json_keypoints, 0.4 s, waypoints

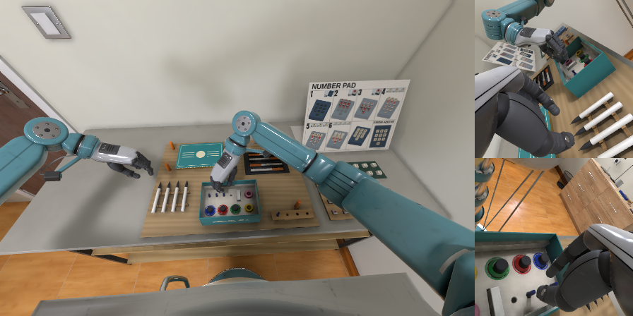R 400 19 907, -2 0 -100, -64 77 1, 6, tips 15 32 124, 16 62 125, 7 43 74. L 436 275 953, 2 -20 -98, -7 98 -20, 17, tips 15 -25 125, 15 -70 125, 6 -43 74. Base. Camera 132 -4 1392, 62 -4 -78, -6 -100 0
{"right": {"points": [402.8, 18.7, 1026.8, 408.7, 8.9, 906.6, 392.1, 28.9, 907.0], "thumb": [14.9, 31.8, 124.0], "index": [15.6, 62.1, 125.1], "middle": [6.7, 43.3, 74.0]}, "left": {"points": [433.9, 299.0, 1070.1, 434.5, 293.3, 948.9, 437.0, 257.3, 956.2], "thumb": [15.4, -24.6, 124.6], "index": [15.5, -69.7, 125.4], "middle": [6.2, -43.2, 74.2]}, "base": [0.0, 0.0, 0.000]}

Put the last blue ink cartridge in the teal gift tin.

{"right": {"points": [335.4, -128.8, 1030.0, 343.7, -139.5, 910.1, 326.6, -119.1, 910.0], "thumb": [14.9, 31.1, 123.8], "index": [15.5, 62.8, 125.2], "middle": [6.6, 43.2, 73.6]}, "left": {"points": [433.8, 298.5, 1070.3, 434.4, 292.9, 949.1, 436.8, 256.9, 956.3], "thumb": [14.9, -24.9, 123.8], "index": [15.4, -69.5, 125.4], "middle": [6.2, -43.4, 73.8]}}
